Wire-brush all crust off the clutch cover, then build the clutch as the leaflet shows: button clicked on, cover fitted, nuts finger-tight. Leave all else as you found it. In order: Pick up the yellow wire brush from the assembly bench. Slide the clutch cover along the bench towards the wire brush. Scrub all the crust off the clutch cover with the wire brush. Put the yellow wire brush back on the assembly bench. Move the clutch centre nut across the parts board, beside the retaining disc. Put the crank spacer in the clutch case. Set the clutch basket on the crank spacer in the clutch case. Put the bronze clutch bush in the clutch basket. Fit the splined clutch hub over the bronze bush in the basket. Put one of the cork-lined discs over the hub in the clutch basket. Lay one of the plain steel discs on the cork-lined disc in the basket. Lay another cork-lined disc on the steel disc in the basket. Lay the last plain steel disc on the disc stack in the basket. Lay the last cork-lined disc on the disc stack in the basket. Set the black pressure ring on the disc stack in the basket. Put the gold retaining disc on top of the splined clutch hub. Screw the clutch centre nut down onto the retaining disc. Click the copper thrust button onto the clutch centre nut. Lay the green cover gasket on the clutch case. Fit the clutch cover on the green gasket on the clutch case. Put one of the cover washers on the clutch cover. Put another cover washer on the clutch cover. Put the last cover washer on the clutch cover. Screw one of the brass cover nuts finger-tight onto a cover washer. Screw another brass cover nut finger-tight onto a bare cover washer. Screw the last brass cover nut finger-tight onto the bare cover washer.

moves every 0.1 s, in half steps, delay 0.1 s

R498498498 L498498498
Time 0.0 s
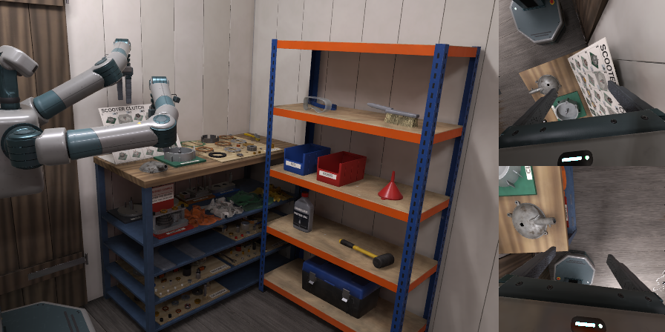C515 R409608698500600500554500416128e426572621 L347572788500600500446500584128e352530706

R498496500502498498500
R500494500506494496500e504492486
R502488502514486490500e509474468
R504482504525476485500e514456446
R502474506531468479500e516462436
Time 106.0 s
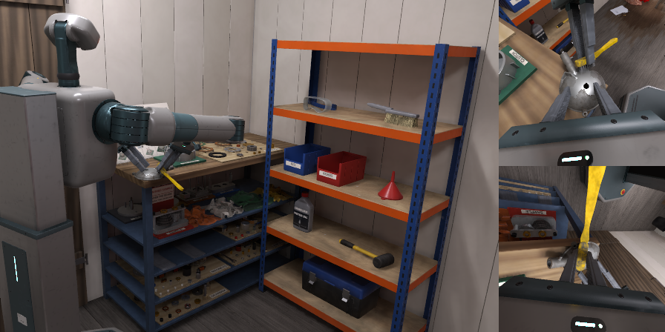C515 R405638716441581501441458431021e486572641 L387638721565576499498501400058e268547719

R465484537
R500510494
R531532455
R546542435
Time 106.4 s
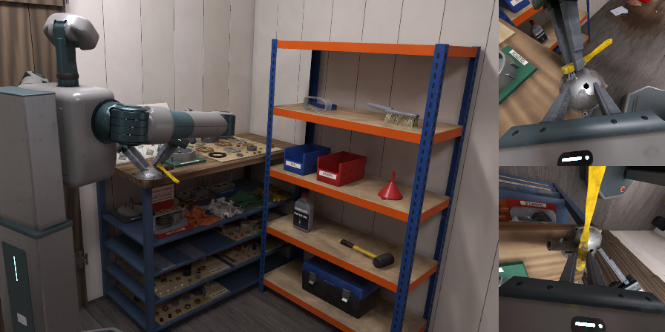C515 R400633722442581501441458431021e479570647 L387638721566575499498501400058e269548719

R527528459
R494504504
R465482543
R448470562
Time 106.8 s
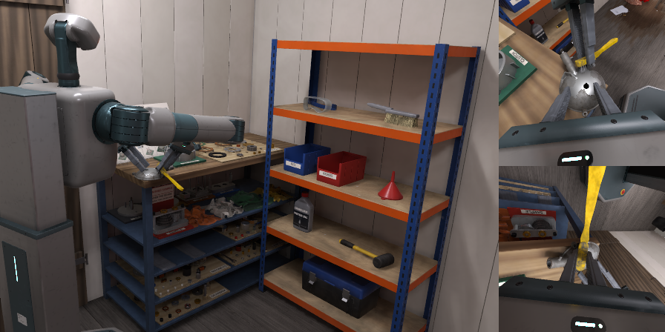C515 R405638715441581501441458431021e486573641 L387638721565576499498501400058e268547719

R465484537
R500508494
R531532457
R546542437
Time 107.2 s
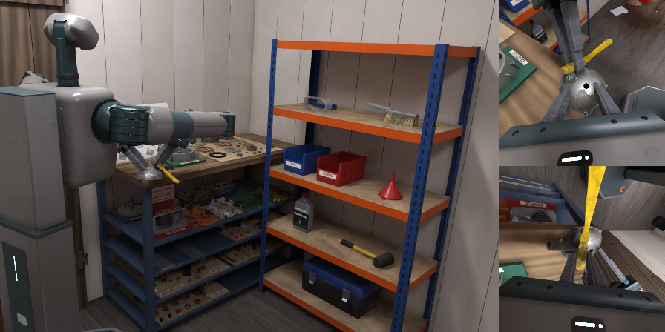C515 R400634722442582501441458431021e479570647 L387638721566575499498501400058e269548719

R527528459
R494504504
R465482541
R448470560
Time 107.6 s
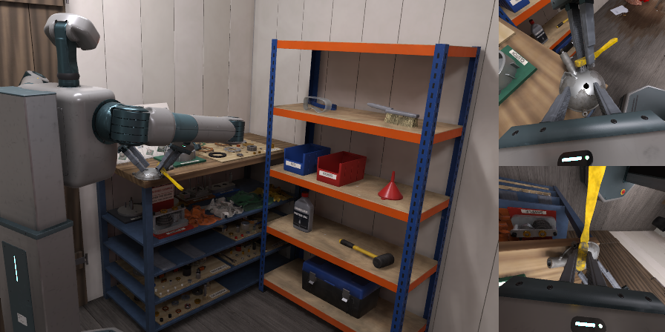C515 R405637716441581502441458431021e486573641 L387638721565576499498501400058e268547719

R467484537
R500508494
R521522471
R519522473
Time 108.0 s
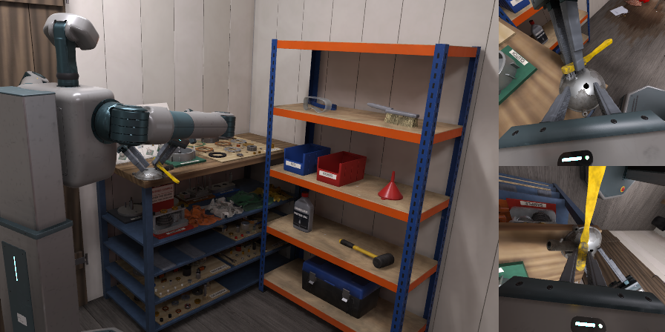C515 R400634722442581500441458431021e479571647 L387638721566575499498501400058e269548719

hold
hold
R500510494
R515520474e519504485
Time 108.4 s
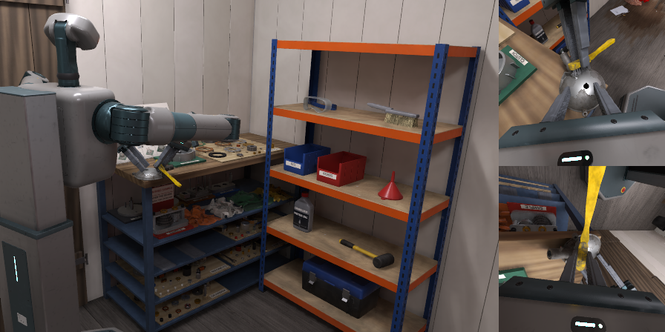C515 R403635719441581501441458431021e482572644 L387638721566576499498501400058e269548719

R525528459
R511516482
R485494518
R481480529
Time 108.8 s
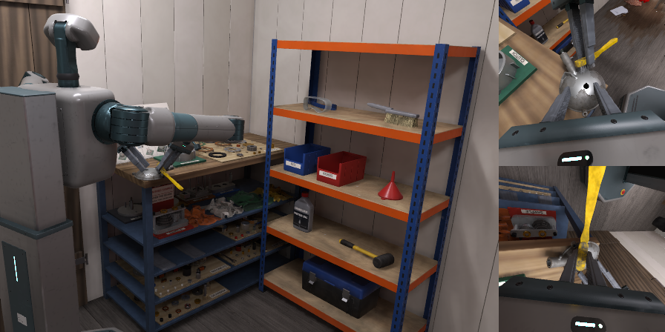C515 R406638715441581502441458431021e487573640 L387638721566576499498501400058e269548719

R493476520500500498500
R506478508504506490500
R510482502509512482500
R504490502511518474500
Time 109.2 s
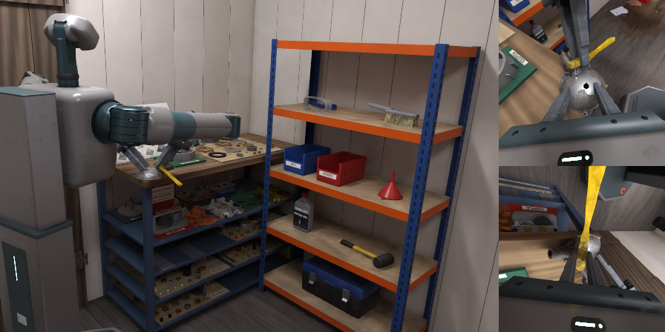C515 R404634719443582502439460432021e483570644 L387638721566575499498501400058e268548719

R500496504513520470500
R496498506513522468500
R496498504513522466500
R496496504513522466500
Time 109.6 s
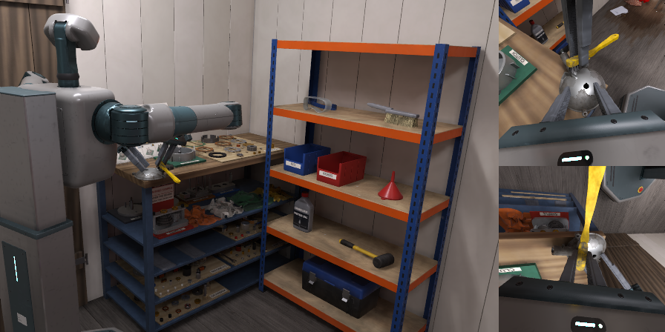C515 R404633720459590515426477437021e484559644 L387638721566575499498501400058e269548719

R496496504513520466500
R498496504513522466500
R498496502513522466500
R498496502515522466500
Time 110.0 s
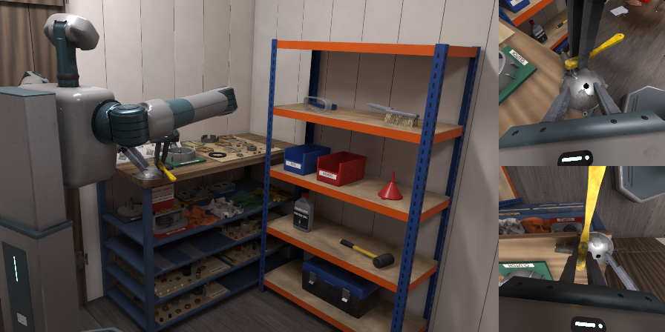C515 R403633721482595527415499447021e477546649 L387638721566575499498501400058e269548719

R498496504513520468500
R500502506511518472500e435472532
R502510508509514478500
R502518508
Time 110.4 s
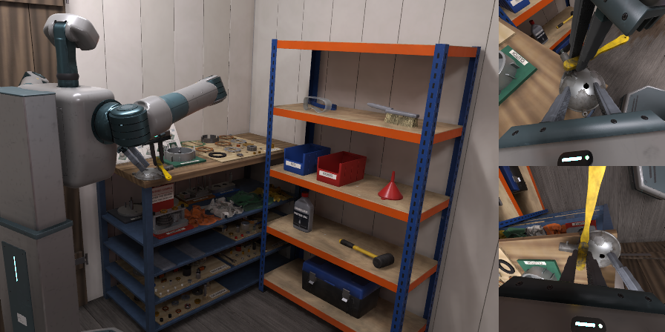C515 R402632721505593536411520459021e466538654 L387638721566575499498501400058e269548719

R502518512
R491506530
R483494543
R493502520 L500524498496500504500
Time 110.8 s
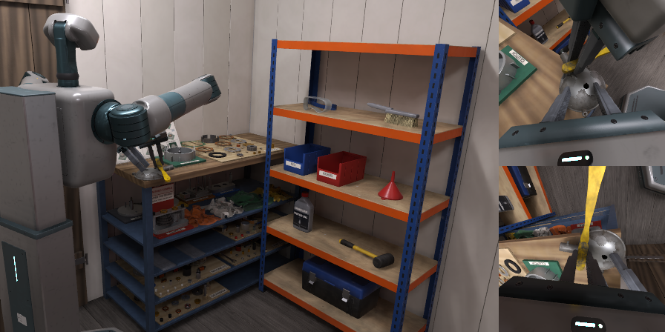C515 R402634724511592538411526463021e461539657 L387638721566576499498501400058e269548719

R515518478502500500500e512500494
R532530443
R536532437
R517518477
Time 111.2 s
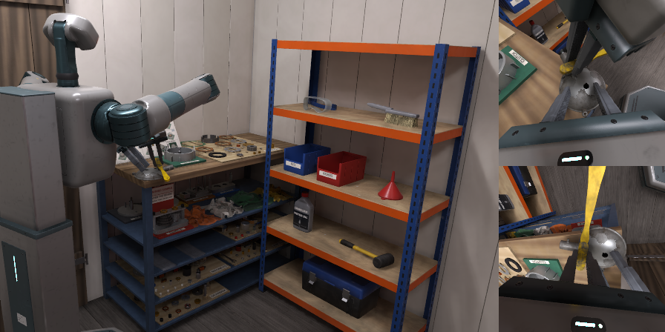C515 R402635723511592539411526463021e462538656 L387638721566575499497501400058e269548719

R491500524
R474488557
R470486565
R493500528
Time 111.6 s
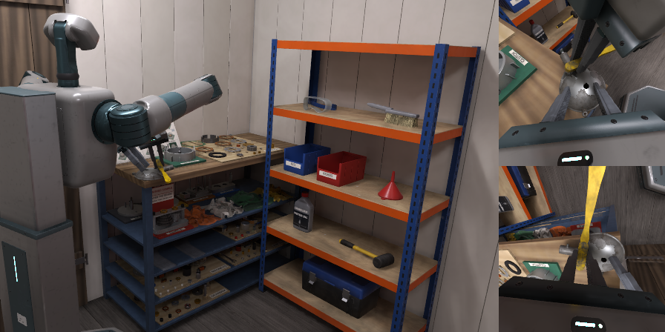C515 R402634723511592538411526463021e461539657 L387638721566575499498501400058e269547719

R519516481
R540526447
R546528441e545502477
R525514481e514500492
